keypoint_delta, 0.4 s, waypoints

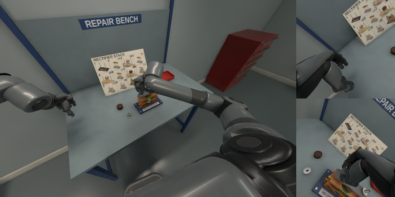R -50 431 467, -3 100 1, -58 -2 82, 19, tips 16 29 123, 25 64 125, 6 65 124, -14 43 56. L -404 420 315, 0 100 1, 46 1 -89, 53, tips 17 -11 123, 27 -81 125, 6 -81 124, -13 -40 66. Base. Head -20 47. Camera 592, 0 73 68, 100 0 0

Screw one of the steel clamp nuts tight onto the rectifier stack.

R499501499486499511516500493t503515496i499491497m500494498r500499500 L500500500500500501499499501t500500500i500499500m500499500r500500500 B500500500 E502500
